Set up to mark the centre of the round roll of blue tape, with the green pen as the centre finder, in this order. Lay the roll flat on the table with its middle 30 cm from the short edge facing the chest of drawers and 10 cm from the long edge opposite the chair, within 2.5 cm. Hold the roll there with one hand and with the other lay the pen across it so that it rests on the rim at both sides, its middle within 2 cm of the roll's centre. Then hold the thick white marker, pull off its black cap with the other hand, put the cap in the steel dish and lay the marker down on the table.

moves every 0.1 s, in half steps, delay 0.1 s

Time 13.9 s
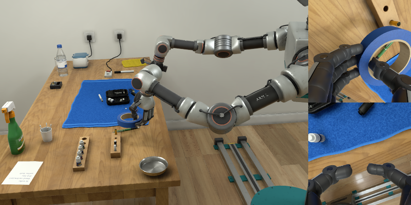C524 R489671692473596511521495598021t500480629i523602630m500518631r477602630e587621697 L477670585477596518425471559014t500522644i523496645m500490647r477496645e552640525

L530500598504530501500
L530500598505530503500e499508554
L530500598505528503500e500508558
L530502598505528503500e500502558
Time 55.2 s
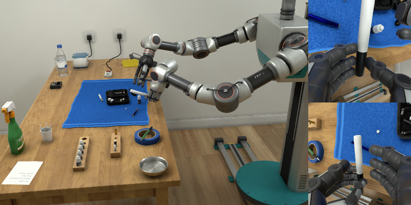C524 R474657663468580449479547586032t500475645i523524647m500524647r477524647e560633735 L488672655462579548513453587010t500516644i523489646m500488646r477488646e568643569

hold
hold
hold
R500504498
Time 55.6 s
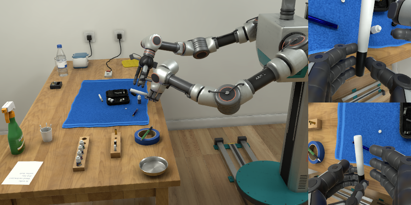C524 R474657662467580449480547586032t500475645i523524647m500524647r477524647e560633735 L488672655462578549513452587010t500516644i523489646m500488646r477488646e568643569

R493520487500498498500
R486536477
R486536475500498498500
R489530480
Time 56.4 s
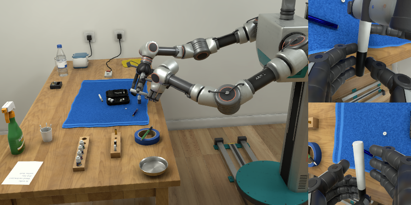C524 R471665657470580448479548585032t500475645i523524647m500524647r477524647e560633728 L488672655462578549513452587010t500516644i523489646m500488646r477488646e568643569

hold
Rt500503500i500497500m500497500r500496500
Rt500505500i500495500m500495500r500494500
Rt500505500i500495500m500495500
Rt500505500i500495500m500495500r500494500
Rt500505500i500495500m500495500r500494500
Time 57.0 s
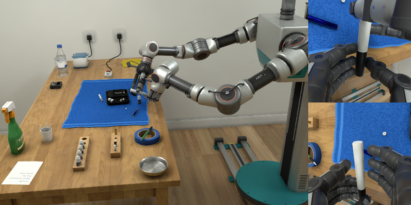C524 R471665657469580448479548585023t500479645i523520647m500520647r477519647e560633728 L488672655462578549513452587010t500516644i523489646m500488646r477488646e568643569

Rt500505500i500495500m500495500r500494500
Rt500505500i500495500m500495500r500494500
Rt500505500i500495500m500495500r500497500
Rt500501500i500495500m500495500r500499499
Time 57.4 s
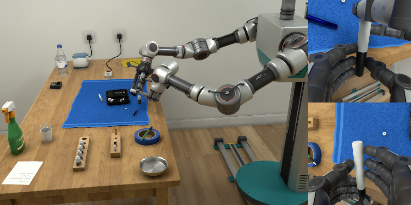C524 R471665657469580448479547585013t500483645i523514647m500514647r477514648e560633728 L488672655462578549513452587010t500516644i523489646m500488646r477488646e568643569

Rt500505498i500498499m500498499r500495498
Rt500515493i500494497m500494497r500490496
Rt500524488i500490495m500489495r500486495
Rt500526487i500487495m500487495r500485494
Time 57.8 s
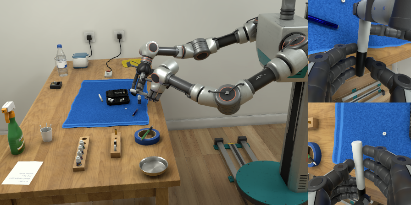C524 R471665657469580448479547585011t500484645i523513646m500513646r477512647e560633728 L488672655462578549513452587010t500516644i523489646m500488646r477488646e568643569

hold
Rt500524488
Ri500487495m500487495
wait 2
L502500500
L504500501
R498498500 L504502501
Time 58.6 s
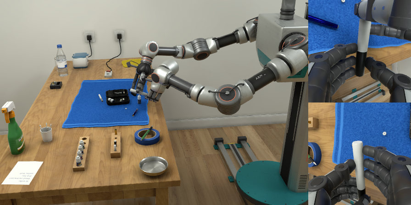C524 R471665657470580448479547585009t500485645i523513647m500512646r477512647e560633728 L488672655462578549513452587010t500516644i523489646m500488646r477488646e568643569

R496498501 L504502501500502500500
R496498499
hold
hold
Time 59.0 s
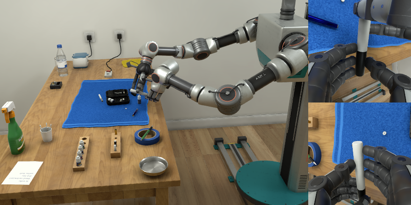C524 R471665657470580448479547585009t500485645i523513647m500512646r477512647e560632728 L488672655462578550514452587010t500516644i523489647m500488646r477488646e568643569

L504502501
R494496499 L506504501
R492496500 Lt500478489i500515493m500514494
L509504502
hold
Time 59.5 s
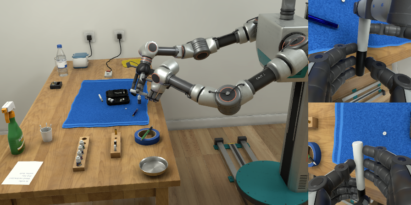C524 R470665657470580448479548585009t500485645i523513647m500512646r477512647e559632727 L489672655462578550514452587010t500516644i523489647m500488646r477488646e569643568

hold
hold
hold
R496498499 L506502501
R492496500 L515506501
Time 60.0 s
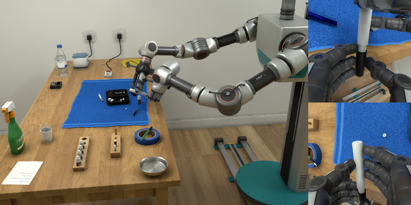C524 R469665657470580448479548585009t500485645i523513647m500512646r477512647e559631727 L490673655462578550514452587010t500516644i523489646m500488646r477488646e569644568

R489496499 L522508499
R489496499 L527508500
R487494499 L527510500
R487492505 L526506496
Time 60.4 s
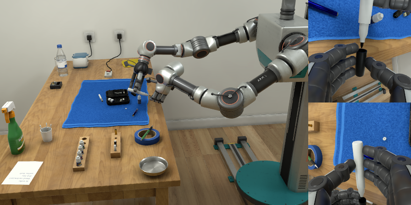C524 R467663657470580448479548585009t500485645i523513647m500512646r477512647e558628724 L496675655462578550514452587010t500516644i523489646m500488646r477488646e571646565

R490484525 L520482470
R493476547500502500500 L513458445e514490457
R496474559500504498500 L508452432
R498478558499508496500 L505460427500500498500
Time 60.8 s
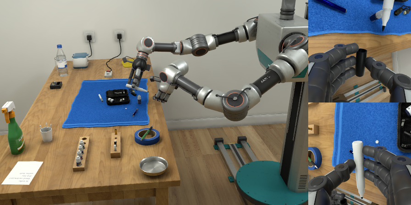C524 R465659666469580448481548586009t500485645i523513647m500512646r477512647e558626730 L499668645462578550514452587010t500516644i523489646m500488646r477488646e575644556

R500486551497524486500 L500472416495494497500
R503494545494540477500 L495484404490490494500
R504498542491546473500 L494494399488490493500
R506498540491548473500 L492500399486490495500
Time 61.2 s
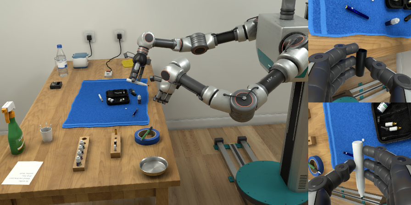C524 R466657677468582453511552584009t500485645i523513647m500512646r477512647e559627737 L498664624462582542507457590010t500516644i523489646m500488646r477488646e579639544

R506500542493548473500 L492502401486490495500
R506500542493548473500e504504516 L492502401488490495500
R507500544491548473500 L492502401488490495500
R506500542491548473500 L492502401488488493500
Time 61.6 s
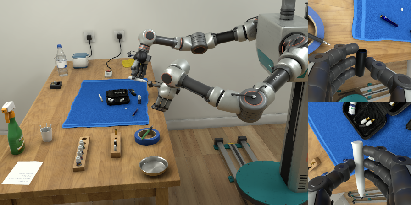C524 R467657686469586460551551569009t500485645i523513647m500512646r477512647e559628742 L496665601462587532499465594010t500516644i523489646m500488646r477488646e584634536

R506500542491550473500 L492500401488488495500
R507500544492550475500 L492500399486490495500
R509500543493550479500 L492502399486490495500
R506500542493552481500 L492502401488488495500
